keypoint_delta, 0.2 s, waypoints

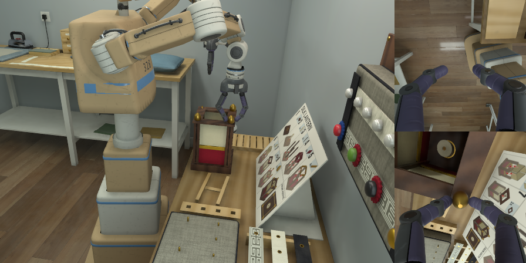R 135 441 1038, 0 100 0, 99 0 11, 24, tips 0 -20 146, 0 20 146. L 74 383 1465, 0 100 1, -15 1 -99, 37, tips 0 27 146, 0 -26 146. Base. Camera 668, 1 43 90, 100 -3 0

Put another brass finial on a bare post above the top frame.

R500500501501500482499500518t500500500i500500500 L500500500501500505501500495t500500500i500500500 B500500501
